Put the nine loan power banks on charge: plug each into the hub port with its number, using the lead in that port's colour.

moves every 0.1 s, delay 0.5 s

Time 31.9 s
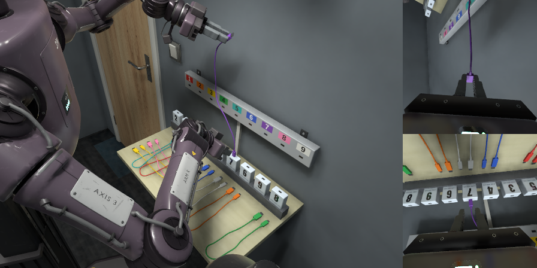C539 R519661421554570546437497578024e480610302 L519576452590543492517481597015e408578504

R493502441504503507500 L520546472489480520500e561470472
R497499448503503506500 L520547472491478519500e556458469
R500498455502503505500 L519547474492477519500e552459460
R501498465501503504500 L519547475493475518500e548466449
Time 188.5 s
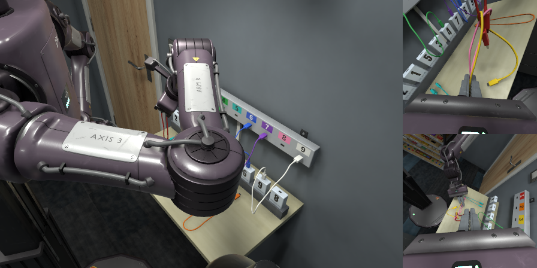C539 R472620423461578550540466585002e501568313 L458688442577563502463548421003e396599498

R502515497499501496500 L497503499504503508500
hold
R499501498 L499500498
hold
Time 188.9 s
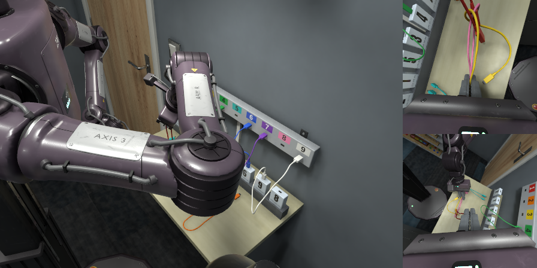C539 R474631422469583547538466586002e501569315 L458694441557581510443548434003e402596499

hold
hold
hold
hold
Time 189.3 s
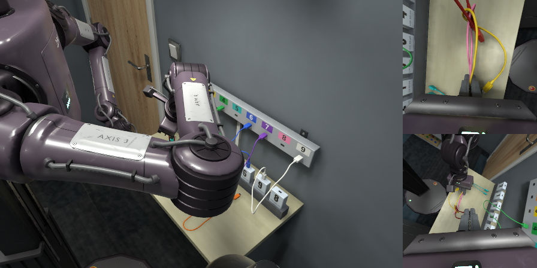C539 R475638421475585546537465586002e501571316 L457696441546588513433544440003e404595500

hold
hold
hold
L498499499500500500519
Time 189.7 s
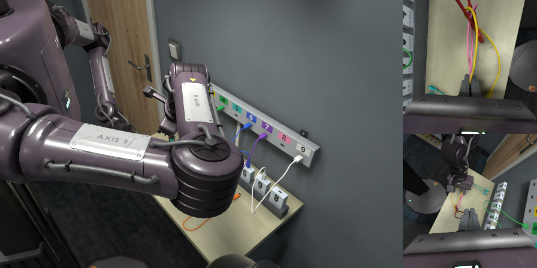C539 R475638421475585546537465586002e500571316 L457697441547588513433544440003e404595500

hold
hold
hold
hold
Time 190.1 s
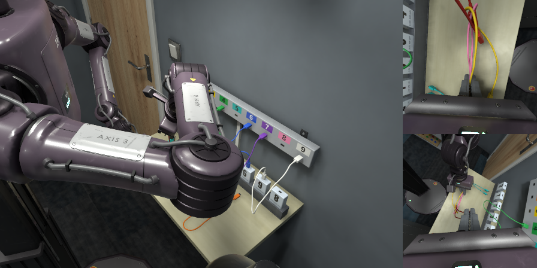C539 R475638421475585546537465586002e500571316 L457697441547588513433544440003e404595500

hold
hold
hold
L499498498
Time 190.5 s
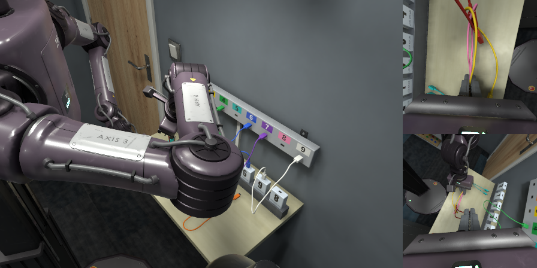C539 R475638421475585546537465586002e501571316 L457696441546588513433544440004e403595500

L496492497
L494485496501500501500
L498481492506501505500e506498500
L504481489513501507500e516509494
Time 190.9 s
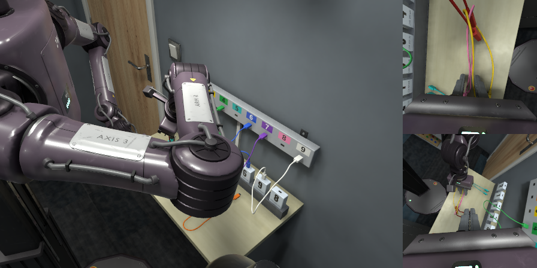C539 R475638421475585546537465586002e501571316 L457696441546588513433544440022e403595500

L507487488522501506500e531526481
L507494488529501504500e536539468
L505497489529501503500
L500498490524500502500
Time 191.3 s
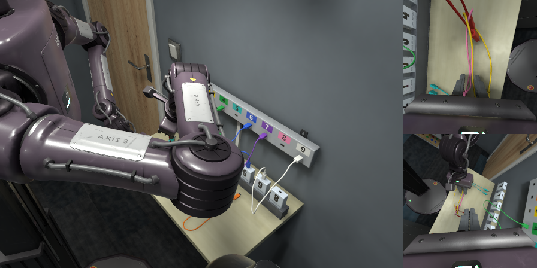C539 R475638421475585546537465586002e501571316 L456692441545588514432544440022e404593500

L497498492518500501500
L498498495512500501500
L499500498506500501500
L500500499502500500500
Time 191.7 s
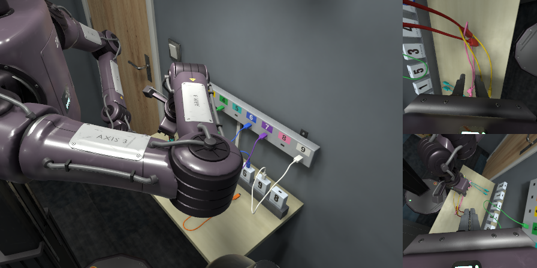C539 R475638421475585546537465586002e500571316 L459688436539582543428556459022e418607489

hold
hold
R499499499
hold
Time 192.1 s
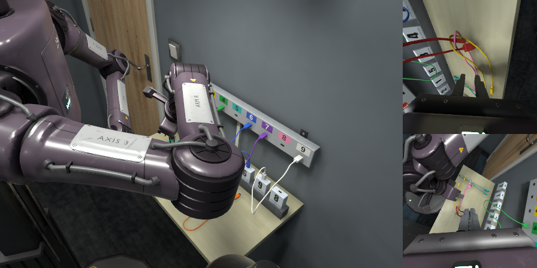C539 R475638420475585546537465586002e501571316 L459687433537570561426562473022e422614480

L497498500500500500496
L493492503
L488487505498499499500
L484486507492494495500
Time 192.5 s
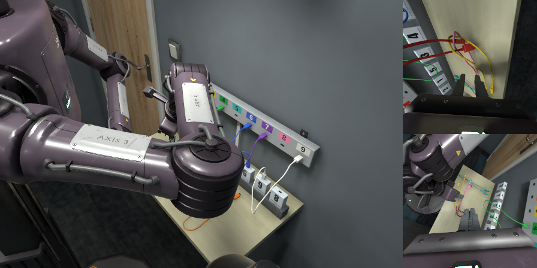C539 R475638421474585546537465586002e501571316 L459687433537569562426562474022e422614480

L482489508484488491500
L485498505477482487500
L489506502472477486500
L491509501470475487500
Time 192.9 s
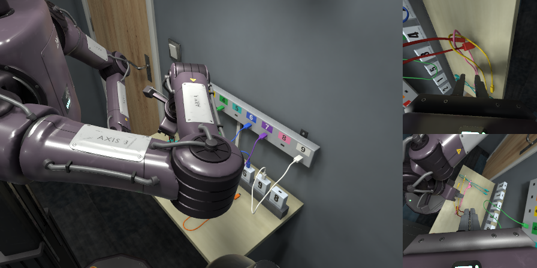C539 R475638421474585546537465586002e500571316 L457685434537570562426562473019e421612483

L491509501470474489500
L490509500470473491500
L489509499469472493500e458482515
L489508499470471495500e449485512
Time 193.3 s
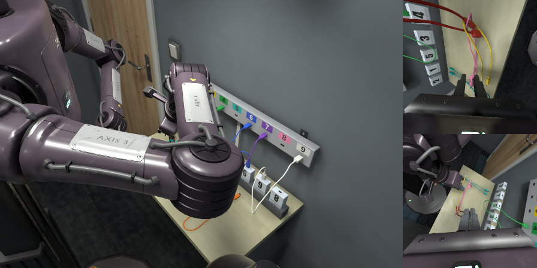C539 R475638421475585546537465586002e500571316 L451683437537579548445560442018e416603493

L488507501470471497500e459481509
L492506500471470499500
L496504498471469501500
L501501496472469503500
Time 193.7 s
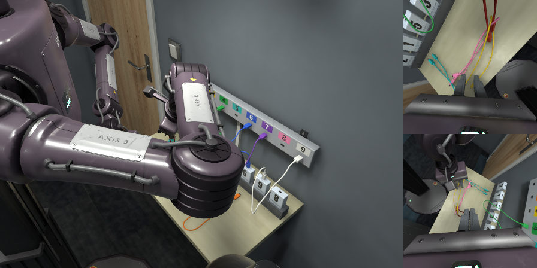C539 R475638421474585546537465586002e500571316 L448687437535591523485530406018e405592501

L506498494473468504500
L510495493474467505500
L514493493475467506500
L519490492475466507500
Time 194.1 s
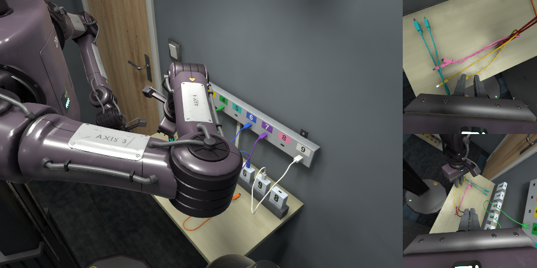C539 R475638421475585546537465586002e500571316 L444690438534594497530486406018e391584504

L521489491475466508500
L522489491475467509500
L521488491474468511500
L521488491474469512500
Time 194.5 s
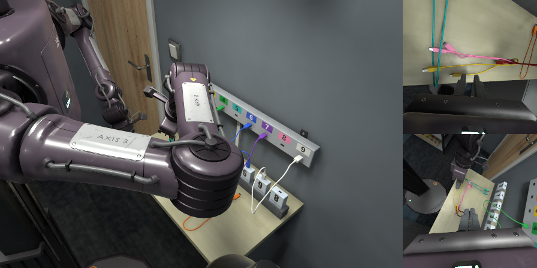C539 R475638421474585546537465586002e500571316 L448689436535590476570457443018e389580505

L521488491475471513500
L519490492477474513500
L516491493479478512500
L511493495484484509500
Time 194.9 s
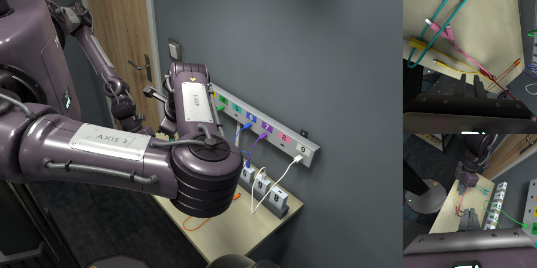C539 R475638421475585546537465586002e500571316 L456685433539584463590456495018e389580505

L507495496490490506500
L503497497495495503500
hold
hold
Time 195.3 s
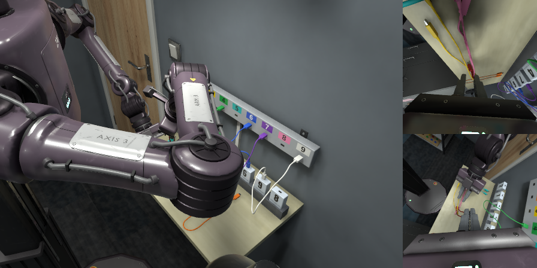C539 R475638421475585546537465586002e500571315 L466680429544574449585485551018e391582505

L500499498
L503499494
L507499489
L510500486e512509498
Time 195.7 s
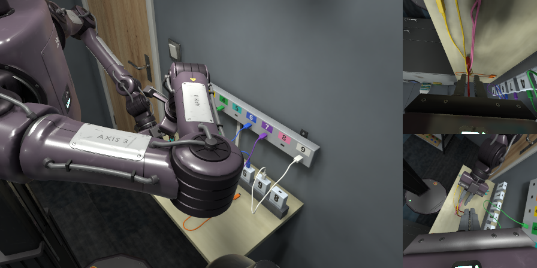C539 R475638421475585546537465586002e500571316 L469678428545571445578500563018e391583505

L510500485
L509499487
L507499489
L504499493
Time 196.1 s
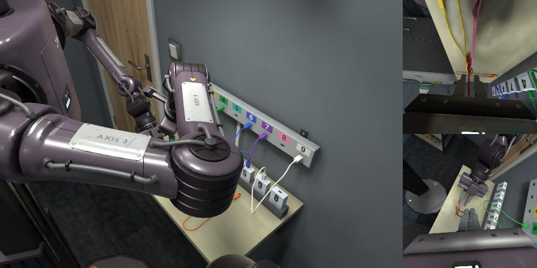C539 R475638421475585546537465586002e500571316 L471678426545571445578500563018e392585504

hold
L499499499
L499499499500500500482
hold
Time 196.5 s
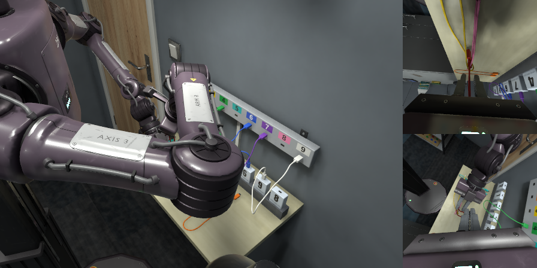C539 R475638421475585546537465586002e500571316 L475678421545571445578500563018e397589503

hold
hold
hold
hold
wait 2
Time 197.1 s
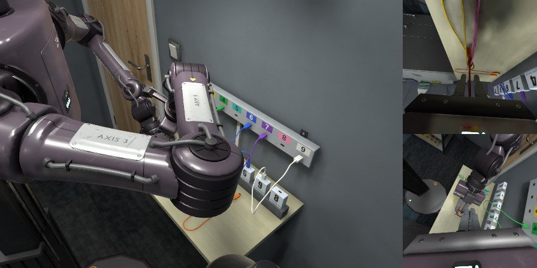C539 R475638421475585546537465586002e500571316 L475678420545571445578500563018e397589503

R499502499 L493499505
R499505499 L487499511
R499506499 L484499515
R499505499 L484498515
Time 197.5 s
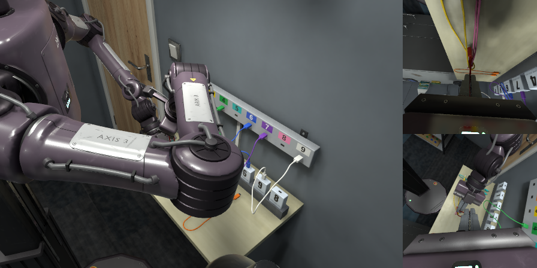C539 R475638421475585546537465586002e500571316 L475678420545571445578500563002e397589503

L484497516
R499500498 L484496515
L488489510
L492482505
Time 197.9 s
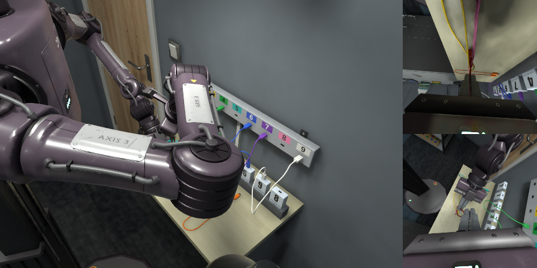C539 R475639421474585546537465586002e500572316 L472678424545571445578500563002e393585504

L496479502
L498481500
L499488499
hold
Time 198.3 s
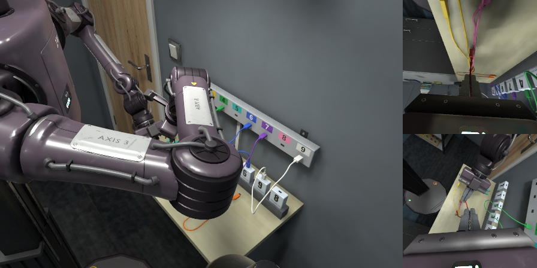C539 R475640421475585546537465586002e500573316 L465676431545571445578500563002e388578506

L500499499
hold
hold
hold
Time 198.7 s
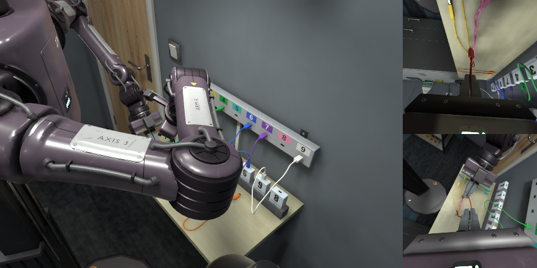C539 R475640421475585546537465586002e500573316 L464668432545571445578500563002e385572506

hold
hold
hold
hold
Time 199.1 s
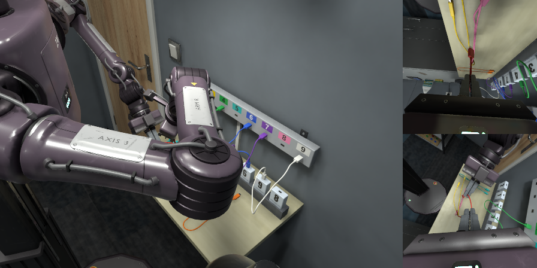C539 R475640421475585546537465586002e500573316 L464668433545571445578500563002e385572506

hold
hold
hold
hold
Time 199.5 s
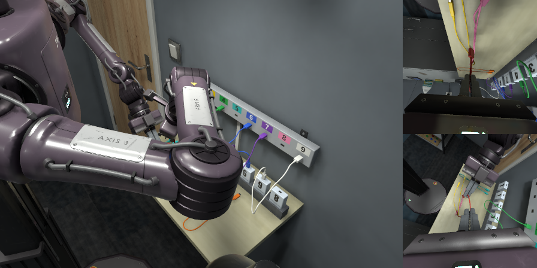C539 R475640421475585546537465586002e500573316 L464668432545571445578500563002e385572506

hold
hold
hold
R496505496 L495499497
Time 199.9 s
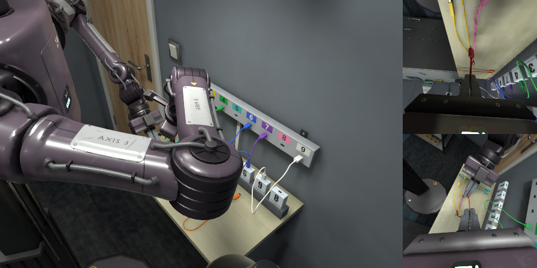C539 R475640421475585546537465586002e500573316 L464668433545571445578500563002e385572506

R492510493 L491500495
R488510489 L489500494
R485508486 L489499493
R483506485 L489500493
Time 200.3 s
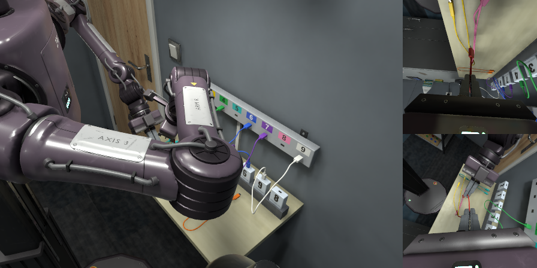C539 R475640421475585546537465586002e500573316 L464668432545571445578500563002e385572506

R482506485 L489500494
R482507486 L490500494
R483508486 L491500494
R483510486 L494500496
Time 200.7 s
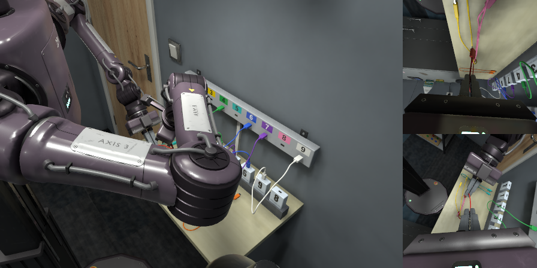C539 R472644418475585546537465586002e499575312 L461668431545571445578500563002e384571506

R484511486e497503493 L497500498
R485512487e497504493
R487514488
R489516490
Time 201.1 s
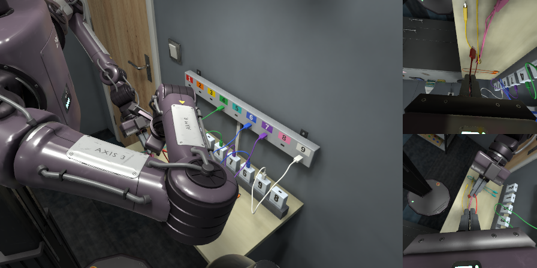C539 R464647412475585546537465586002e498578308 L456668429545571445578500563002e383570506

R490517491
R492516493
R494515494
R496509496
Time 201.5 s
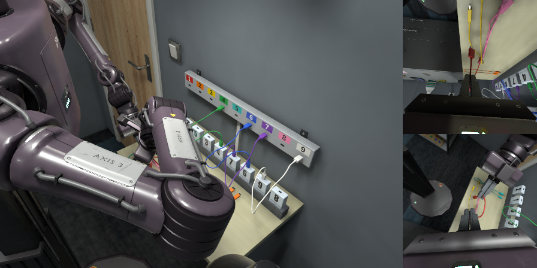C539 R458653407475585546537465586002e496581304 L455669428545571445578500563002e383570506

hold
hold
hold
hold
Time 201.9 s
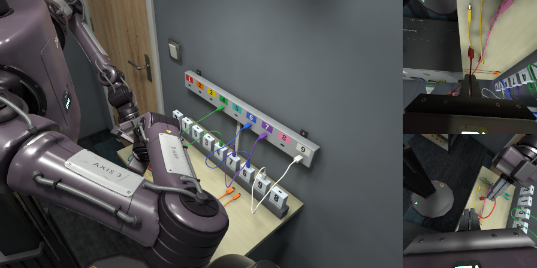C539 R454659404474585546537465586002e495584303 L455669428545571445578500563002e383570506

R499500499
R504501497499502501500 L503498498499500500500
R512501494497506502500 L511497498498501501500
R523502491495511504500 L519496498497503502500
